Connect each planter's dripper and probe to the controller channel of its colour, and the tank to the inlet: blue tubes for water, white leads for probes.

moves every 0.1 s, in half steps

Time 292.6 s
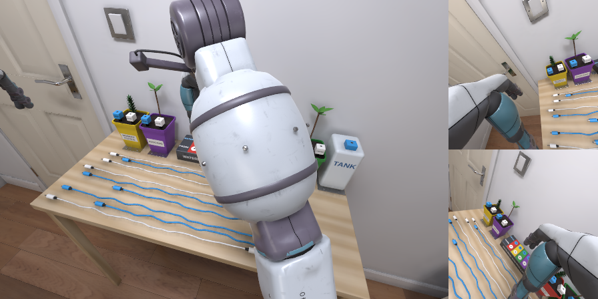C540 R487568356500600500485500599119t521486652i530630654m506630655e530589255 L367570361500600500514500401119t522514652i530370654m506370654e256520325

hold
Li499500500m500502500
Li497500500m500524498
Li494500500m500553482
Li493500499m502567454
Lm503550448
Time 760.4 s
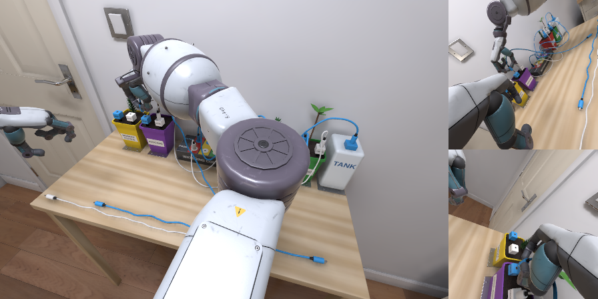C540 R432591415504599516423493563000t523543633i527570637m509556579e515551300 L379600368506597523423519439035t523481640i523404641m509446593e261564277

hold
Rt504521489i505479486m500500499
Rt503518491i504482489m500501498
Rt503514494i503486492m500501497 L500500500
Rt502512495i502487493m500500499
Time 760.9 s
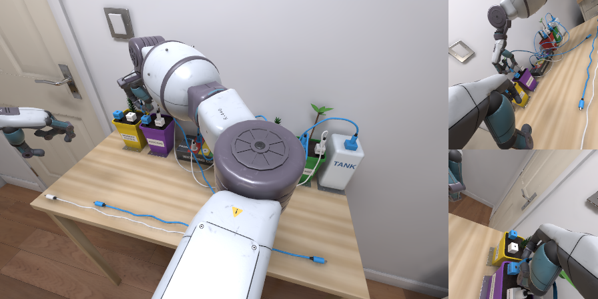C540 R432592416505599517423493563000t523543633i527570637m509557578e514552300 L379600368506597523423519439035t523481640i523404641m509446593e261564277

hold
hold
Rt502514494i503486492m500499501
hold
hold
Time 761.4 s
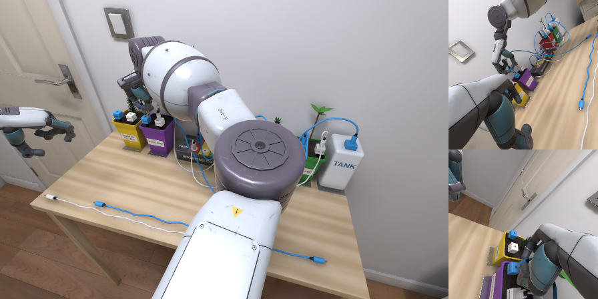C540 R432592416505598517423493563000t523543633i527570637m509556578e514552300 L379600368506597523423519439035t523481640i523404641m509446593e261564277

Rt503515493i503485491
hold
hold
Rt503516492i502484490
hold
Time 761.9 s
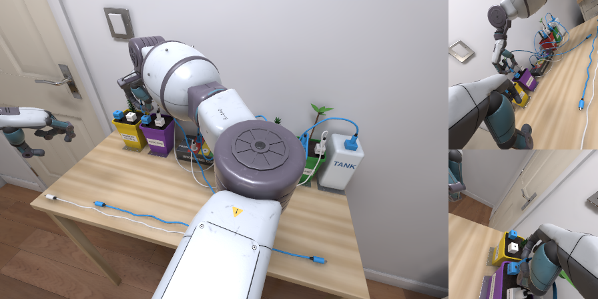C540 R432592416505598517423493563000t524543633i528570637m509556578e514552300 L379600368506597523423519439035t523481640i523404641m509446593e261564277

Rt503517492
R500504500i504483489
R500510500498500501500t503518491i504482489
R501516502
R501516502t503519491i504481488
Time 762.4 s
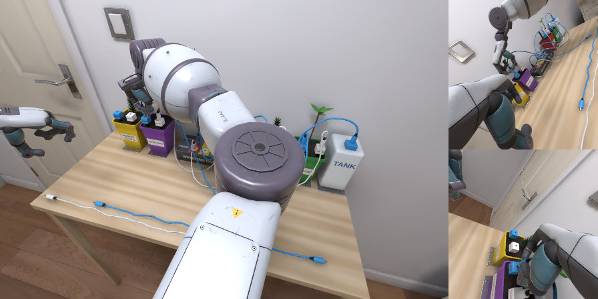C540 R432594416504599516423493563000t523543633i527570637m509556578e515553300 L379600368506597523423519439035t523481640i523404641m509446593e261564277

R500514500
R502510499t503520490
R502510499
R501512502t503522489i504478486
R501514502t504524487i505476484
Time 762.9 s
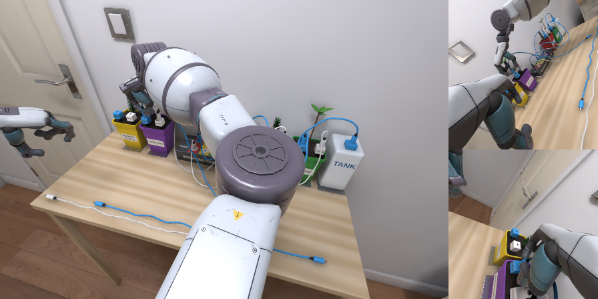C540 R432595416504599516423493563000t523543633i527570637m509556578e515554300 L379600368506597523423519439035t523481640i523404641m509446593e261564277

Rt504525486i505476483
hold
hold
R502518503
R502524503
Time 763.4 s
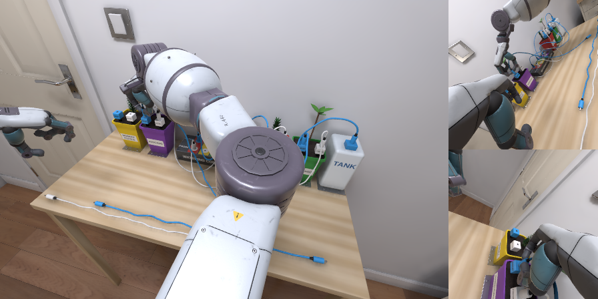C540 R432596416504599516423493563000t523543633i527570637m509556578e515554300 L379600368506597523423519439035t523481640i523404641m509446593e261564277

R502530503
R504536505
R504540505
R504542505
R504542505
